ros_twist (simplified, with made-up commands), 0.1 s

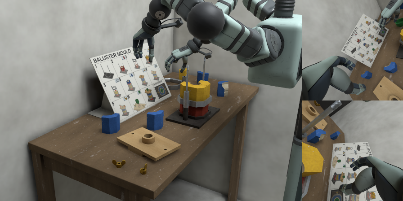R 486 -29 195, 32 -5 -95, 68 71 19, 53, tips 13 7 105, 20 72 105, 5 72 105, -8 34 55. L 444 288 322, 0 0 -100, -94 35 0, 53, tips 13 -7 105, 20 -72 106, 5 -72 105, -8 -34 55. Base. Camera -173 1242 598, 49 -79 -36, -85 -53 0

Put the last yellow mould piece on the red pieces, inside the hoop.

right_twist: {linear: {x: 0.000, y: 0.000, z: 0.000}, angular: {x: 0.00, y: 0.00, z: 0.00}}
right_gripper: {position: 0.053}
right_thumb: {thumb_x: 0.000, thumb_y: 0.000, thumb_z: 0.000}
right_index: {index_x: 0.000, index_y: 0.000, index_z: 0.000}
right_middle: {middle_x: 0.000, middle_y: 0.000, middle_z: 0.000}
right_ring: {ring_x: 0.000, ring_y: 0.000, ring_z: 0.000}
left_twist: {linear: {x: 0.000, y: 0.000, z: 0.000}, angular: {x: 0.00, y: 0.00, z: 0.00}}
left_gripper: {position: 0.053}
left_thumb: {thumb_x: 0.000, thumb_y: 0.000, thumb_z: 0.000}
left_index: {index_x: 0.000, index_y: 0.000, index_z: 0.000}
left_middle: {middle_x: 0.000, middle_y: 0.000, middle_z: 0.000}
left_ring: {ring_x: 0.000, ring_y: 0.000, ring_z: 0.000}
cmd_vel: {linear: {x: 0.099, y: -0.058}, angular: {z: 0.00}}
